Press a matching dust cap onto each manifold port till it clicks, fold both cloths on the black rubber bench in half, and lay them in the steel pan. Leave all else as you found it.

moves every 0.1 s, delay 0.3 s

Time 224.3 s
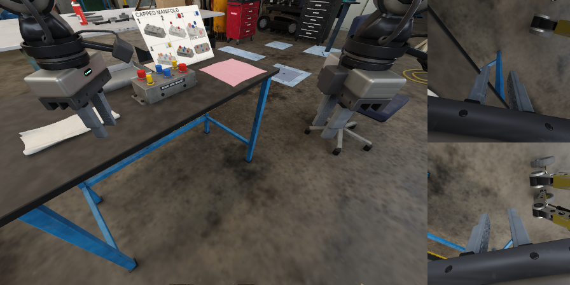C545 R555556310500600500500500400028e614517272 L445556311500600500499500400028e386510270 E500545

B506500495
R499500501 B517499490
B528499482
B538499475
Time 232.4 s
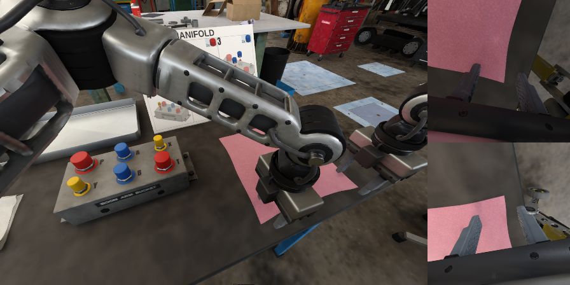C545 R586593302500600500531500405055e628532244 L531593284500600500531500405055e464514298 E500545

R498503504 L498503507
R499503505499500500490 L498503506500500500490
R498503508499500500490 L497503508500500500490
R498503508499500500491 L497503508499500500491
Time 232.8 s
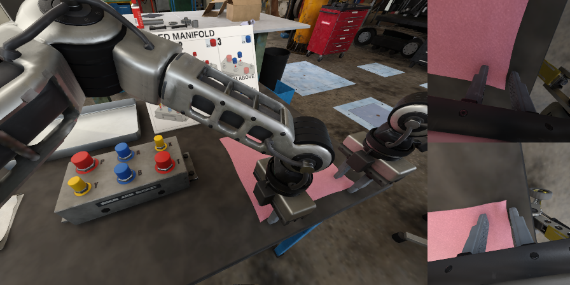C545 R585595304500600501531501405029e628532246 L531595285500600500531500405029e465515298 E500545

R497503509500500500491 L497503510500499500491
R498503508500500500495 L497503509500500500495
R498503507500500500495 L497502508
L497502507
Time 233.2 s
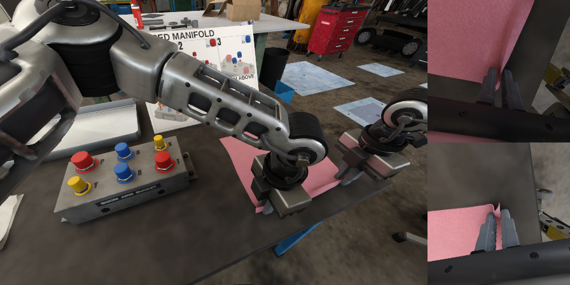C544 R585595306500600500531500405009e627532249 L530595288500600500530500405010e463515299 E500545

hold
R500502503
hold
hold
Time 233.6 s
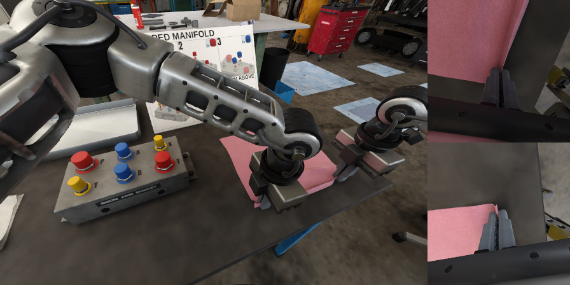C544 R584595308501600500531500405003e627533251 L529595290501600499530499405003e462515299 E500545

hold
R498491507e499495505 L497491508
R496478514e497492511 L494478515
R493465521e493489518 L493465521e492491500
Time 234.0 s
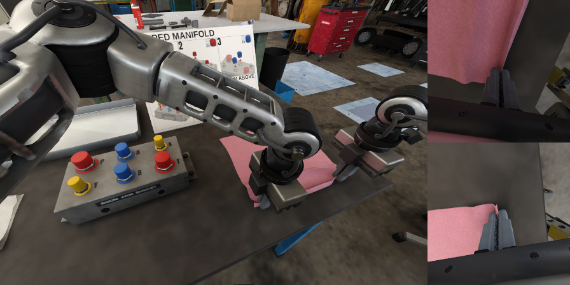C544 R584595308500600500531500405003e627533251 L529595290501600499530499405003e462515299 E500545

R492460526 L491460526e485482497
R489465535 L488465535e484485498
R486476542 L486475543e486493500
R484488548 L485489548
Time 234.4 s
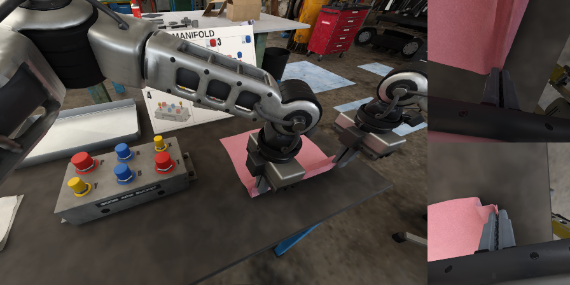C545 R581582316500600500531500405003e624528258 L526582298500600500530500405003e456510299 E500545

R484497549 L484498549
R485506546 L485506546
R486513542 L487512542
R489521534 L490521534
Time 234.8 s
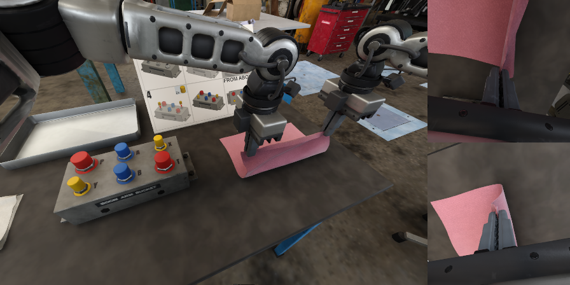C545 R576576333500600499531499405003e616526271 L521576315500600499530499405003e452508299 E500545

R492527527 L492527526
R494528520 L494526519
R496524514 L496522514
R498514507 L497513508
